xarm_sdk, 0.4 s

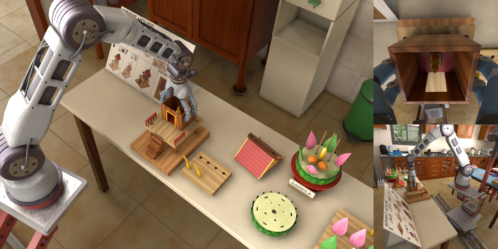R 759 -251 965, 0 2 -100, -21 -98 -2, 93, tips 19 -55 147, 18 54 147, -18 54 147, -18 -55 147. Base. Camera -48 -718 1997, 56 30 -77, 48 -88 1
arm.set_servo_cartesian([759.4, -251.3, 965.3, -179.1, 0.0, -11.9])
arm.set_gripper_position(629)
arm.move_thumb(18.5, -55.1, 147.0)
arm.move_index(18.4, 54.2, 147.1)
arm.move_middle(-18.4, 54.3, 146.9)
arm.move_ring(-18.4, -54.8, 146.8)
base.move(0.0, 0.0, 0.0)

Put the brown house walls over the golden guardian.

arm.set_servo_cartesian([759.3, -251.2, 966.1, -179.0, 0.0, -11.9])
arm.set_gripper_position(679)
arm.move_thumb(18.5, -60.0, 146.9)
arm.move_index(18.4, 59.0, 147.0)
arm.move_middle(-18.4, 59.1, 146.8)
arm.move_ring(-18.4, -59.8, 147.0)
base.move(0.0, 0.2, 0.0)
